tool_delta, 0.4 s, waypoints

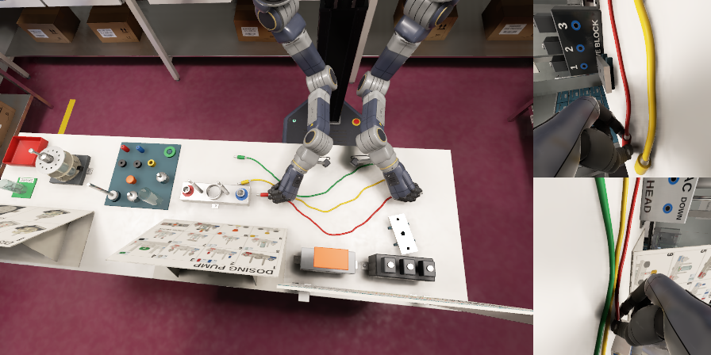R -82 938 269, -80 60 -2, 3 0 -100, 0, tips 15 38 125, 16 56 127, 6 43 73, -10 40 65, -21 39 59. L 372 938 262, 79 61 -5, 6 0 100, 1, tips 15 -36 124, 16 -60 125, 6 -44 72, -10 -40 63, -21 -39 57. Base. Camera 1810, -10 94 33, 99 10 0

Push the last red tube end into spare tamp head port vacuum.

R501499502500500500500t501515495i503481494m500500496r500500496l501500496 L501500501500500500499t501488496i502511496m500500495r500500495l500499496 B500500500
